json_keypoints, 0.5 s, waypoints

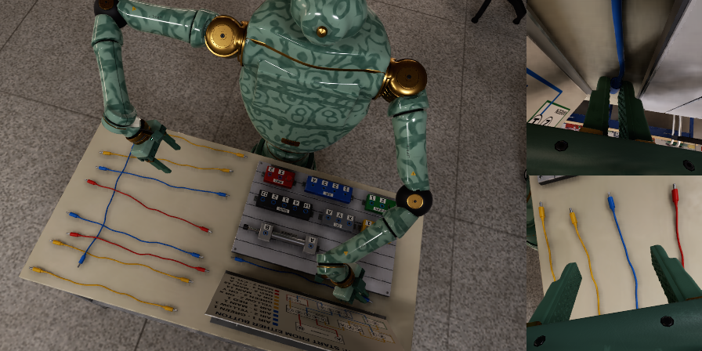R 316 -336 1008, 0 57 -82, 100 -1 0, 71. L 531 341 836, 17 71 -69, -97 23 0, 10. Base. Camera 802 -28 2083, -43 -2 -90, -24 97 9
{"right": {"points": [315.4, -404.6, 1106.4, 270.2, -335.4, 1008.3, 361.4, -336.2, 1008.1]}, "left": {"points": [510.4, 256.7, 918.2, 516.0, 345.0, 835.7, 545.6, 337.9, 835.7]}, "base": [0.0, 0.0, 0.000]}

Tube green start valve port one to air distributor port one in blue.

{"right": {"points": [315.7, -404.4, 1106.5, 270.6, -335.1, 1008.2, 361.9, -336.0, 1008.1]}, "left": {"points": [500.3, 210.5, 962.0, 509.0, 288.5, 870.7, 528.4, 283.8, 870.7]}, "base": [0.1, 0.1, 0.000]}
